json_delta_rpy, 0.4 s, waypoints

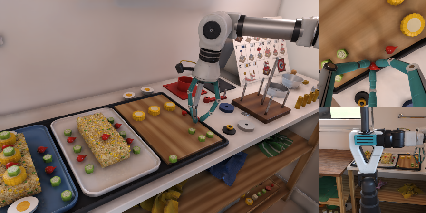R 506 -400 28, 0 0 -100, 37 -93 0, 15, tips 0 -13 200, 12 7 200, -13 7 200. Camera 112 162 458, 61 -60 -51, -66 -75 9

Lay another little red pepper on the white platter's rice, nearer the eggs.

{"arm": {"position": {"x": 0.1, "y": -0.5, "z": 11.5}, "grip": 0.07, "thumb": {"thumb_x": 0.0, "thumb_y": 0.4, "thumb_z": -1.3}, "index": {"index_x": -1.6, "index_y": -0.9, "index_z": -1.3}, "middle": {"middle_x": 2.2, "middle_y": -1.3, "middle_z": -0.5}}}
